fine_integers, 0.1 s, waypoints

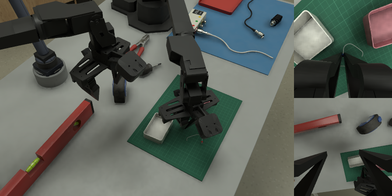R 283 -25 150, 3 1 -100, 1 100 1, 66. L 454 81 19, -1 1 -100, 50 87 0, 4. Camera 644 -341 660, -39 52 -76, 80 60 0
28339,-2489,14995,236,31080,178,6600,45437,8059,1888,-8043,-30251,-62,385

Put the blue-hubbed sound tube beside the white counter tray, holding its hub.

28349,-2490,14957,240,31074,191,6600,45502,7974,1752,-8079,-30287,65,28
